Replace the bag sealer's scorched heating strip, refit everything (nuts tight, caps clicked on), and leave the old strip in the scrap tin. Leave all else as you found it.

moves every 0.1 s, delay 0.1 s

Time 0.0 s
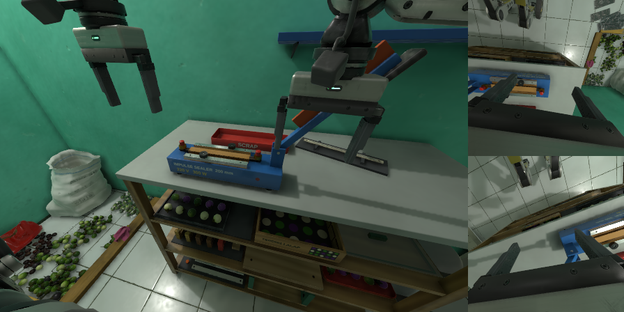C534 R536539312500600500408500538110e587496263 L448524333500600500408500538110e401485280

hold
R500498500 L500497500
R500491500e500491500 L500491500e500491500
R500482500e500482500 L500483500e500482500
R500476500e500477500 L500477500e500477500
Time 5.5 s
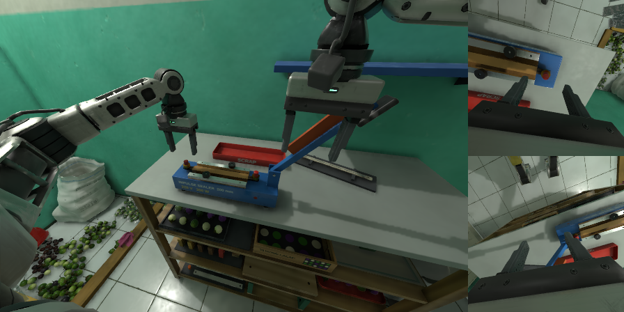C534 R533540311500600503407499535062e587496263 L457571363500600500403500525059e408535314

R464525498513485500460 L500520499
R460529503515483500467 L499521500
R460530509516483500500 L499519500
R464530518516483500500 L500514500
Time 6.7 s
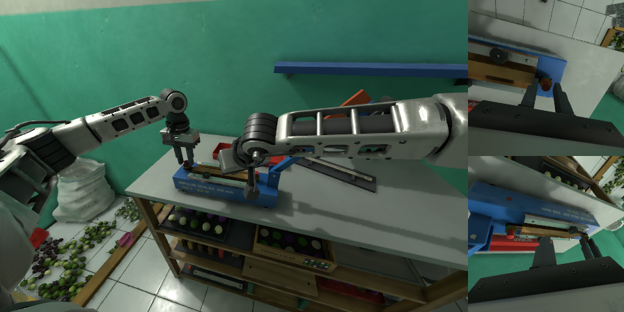C534 R499575341478580556406499465000e574513277 L458583363500600500403500525030e407540313

R500526508
R502518502
R502511500
R501507500
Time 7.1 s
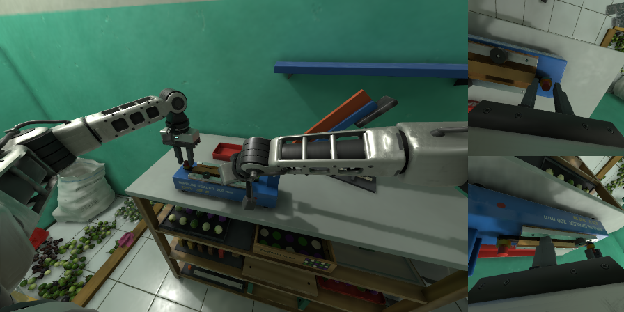C534 R499585345477579558407500463000e572521280 L458583363500600500403500525030e407540313

R501508500
R501509500
hold
hold
hold
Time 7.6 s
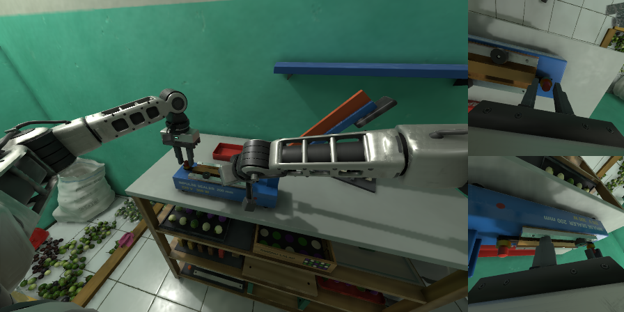C534 R499585345477578559407500463000e572521280 L458583363500600500403500525030e407540313

hold
L500501502
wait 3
L500501501500500500470
hold
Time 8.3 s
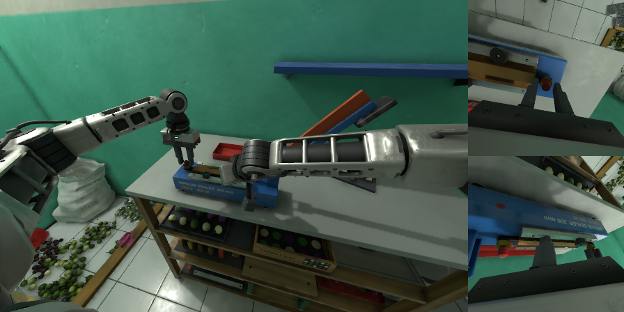C534 R499585345477578559407500463000e572521280 L458583363500600500403500525030e407540313

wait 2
L500500501
L500498501
L500496501
L500494501
L500492501
L500490501
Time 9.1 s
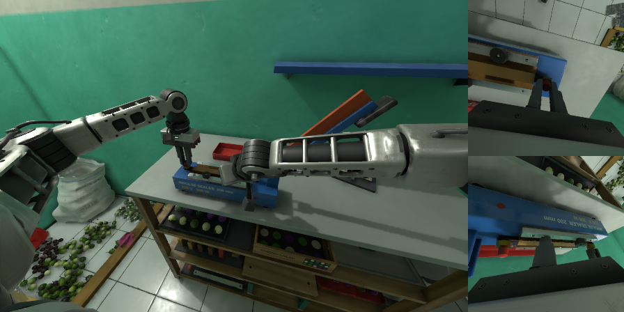C534 R499585345477578559407500463000e572521280 L458583363500600500403500525015e407540313

L500490500
L500498500
L500499501
hold
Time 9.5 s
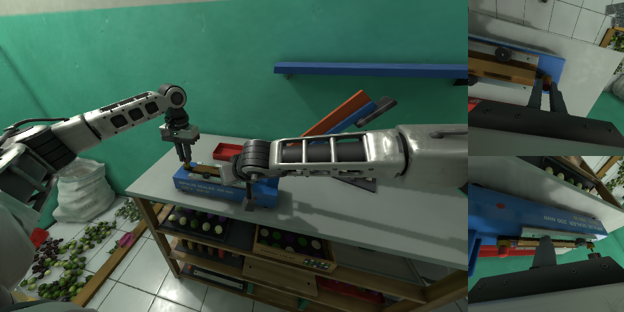C534 R499585345477578559407500463000e572521280 L458580363500600500403500525015e407539313

hold
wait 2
R501497500 L493496500
R502486499 L484492499
R506473496498501500500 L470498497
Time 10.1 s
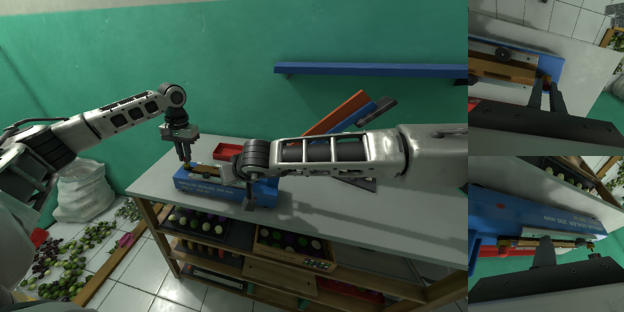C534 R499585345477578558407500463000e572521280 L457579363500600500403500525015e407538313

R512470490498502500500 L461510496
R524477479495505500500 L459524497
R535484470492509500500 L465535497
R542488465490510500500 L477543497
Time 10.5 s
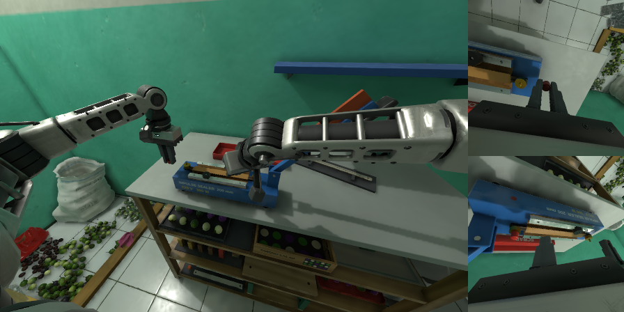C534 R505574340479581556406499467000e578514276 L442582362500600500403500525015e398539306

R543490464490510500500 L488546499
R542492464490511500500e531486475 L495539500
R542492464490511500540e529487473 L498529500
R542491463490511499540 L500518500
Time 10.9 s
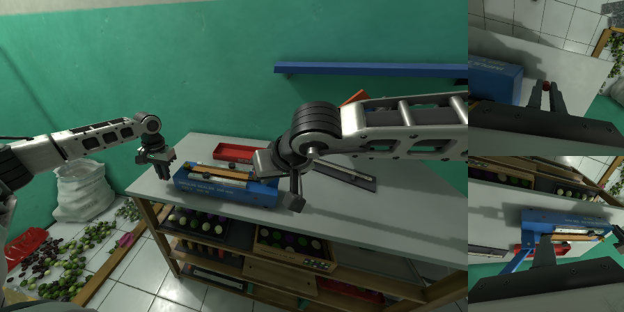C534 R522569325487587547402495482000e592508266 L435600361500600500403500525015e394542302

R542490463489511500540 L501510500
R542490463489511500540 L500504500
R543491463490510500540 L500501500
R542491463490510500535e525498462
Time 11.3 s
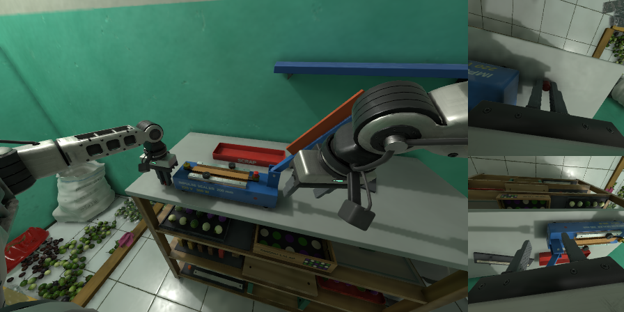C534 R540565309493593535400493498075e605505253 L435606361500600500403500525015e395543302

R542491463489511500500e522498461
R542490463489511499500
R542490463490511499500
R541490463490511500500
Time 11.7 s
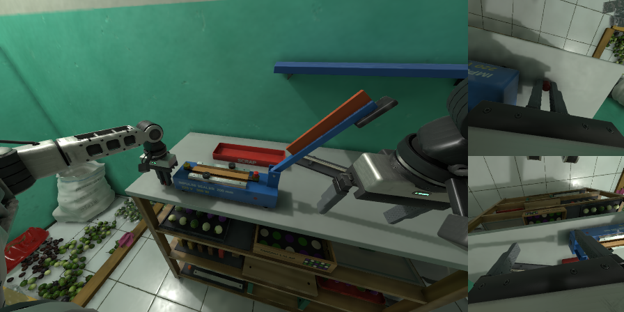C534 R558561293497598522401494515110e615505236 L435606361500600500403500525015e395543302

R541490463490511500500
R541490464490510500500e511510460
R538491466490509500500
R530492473492508499500
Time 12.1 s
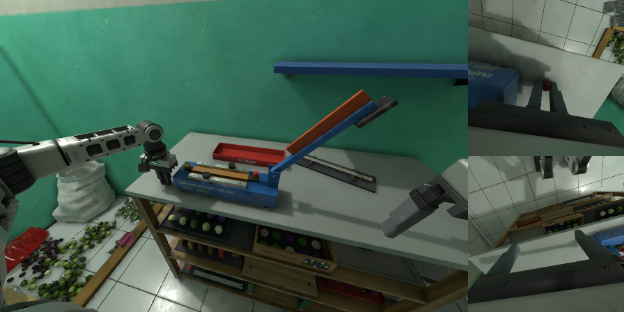C534 R575556277499600509405496530110e622509218 L435606361500600500403500525015e395543302

R521495481494506499500
R511498490
hold
R501500500
